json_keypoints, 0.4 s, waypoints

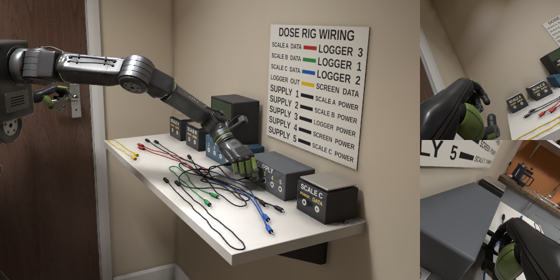R 155 -852 23, 0 -27 -96, -67 -71 21, 0, tips 19 37 106, 18 56 109, 7 45 63, -10 42 56, -22 42 51. L 408 -64 169, 40 -71 -59, -42 43 -80, 9, tips 18 -30 106, 17 -65 108, 6 -43 74, -10 -40 66, -22 -39 60. Base. Camera -1178 -1131 504, 93 28 -25, 29 -96 1
{"right": {"points": [155.8, -819.3, 138.8, 162.0, -845.0, 21.3, 148.6, -859.3, 25.4], "thumb": [19.5, 37.3, 105.8], "index": [18.4, 56.2, 108.7], "middle": [6.5, 44.6, 62.9], "ring": [-9.7, 42.2, 56.0], "little": [-22.2, 42.2, 50.8]}, "left": {"points": [360.3, 20.6, 239.1, 402.1, -57.8, 157.1, 414.3, -70.3, 180.5], "thumb": [17.6, -29.8, 106.1], "index": [17.5, -64.6, 108.0], "middle": [6.2, -43.4, 74.1], "ring": [-9.8, -40.0, 66.1], "little": [-21.6, -39.3, 59.5]}, "base": [0.0, 0.0, 0.000]}

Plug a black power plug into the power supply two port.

{"right": {"points": [168.2, -824.6, 138.5, 173.2, -853.3, 21.7, 158.2, -865.8, 25.8], "thumb": [21.5, 60.9, 88.4], "index": [24.7, 30.9, 88.4], "middle": [6.5, 44.1, 63.6], "ring": [-9.8, 42.0, 56.2], "little": [-21.7, 41.9, 51.1]}, "left": {"points": [359.7, 20.9, 239.3, 401.5, -57.5, 157.4, 413.7, -70.0, 180.7], "thumb": [17.6, -29.9, 105.8], "index": [17.3, -64.6, 107.2], "middle": [6.1, -43.4, 73.8], "ring": [-9.8, -40.4, 65.9], "little": [-21.4, -39.3, 59.5]}, "base": [-0.1, 0.2, -0.001]}
